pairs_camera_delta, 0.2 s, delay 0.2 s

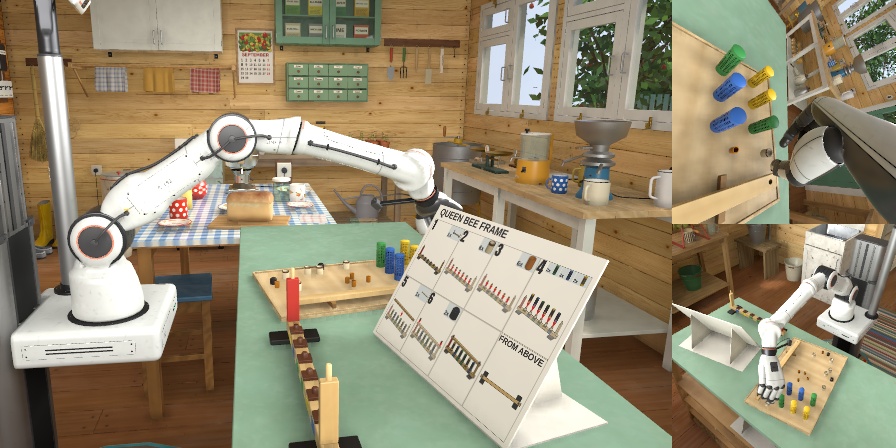R 280 94 1429, 32 94 11, 31 -21 93, 14, tips 21 41 177, 22 91 178, 9 62 106, -14 57 94, -30 55 85. Base. Camera 486, 1 -97 -23

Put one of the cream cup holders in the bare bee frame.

position x=+0 y=+12 z=+5 grip=+1 thumb thumb_x=+0 thumb_y=+0 thumb_z=+0 index index_x=+0 index_y=+1 index_z=+0 middle middle_x=+0 middle_y=+1 middle_z=+0 ring ring_x=+0 ring_y=+0 ring_z=+0 little little_x=+0 little_y=+0 little_z=+1 | base forward=+0 left=+0 turn_left=+0.0
